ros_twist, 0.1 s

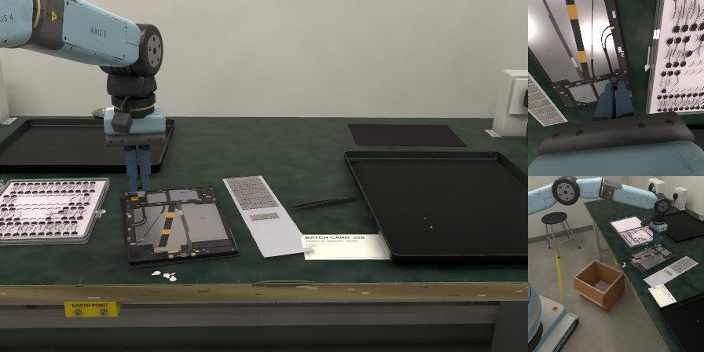R 624 -790 43, 0 0 -100, 60 80 0, 9. Camera -152 -255 436, 62 -68 -38, -73 -68 2

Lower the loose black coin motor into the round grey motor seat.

twist: {linear: {x: 0.010, y: 0.003, z: -0.004}, angular: {x: 0.00, y: 0.00, z: 0.00}}
gripper: {position: 0.007}
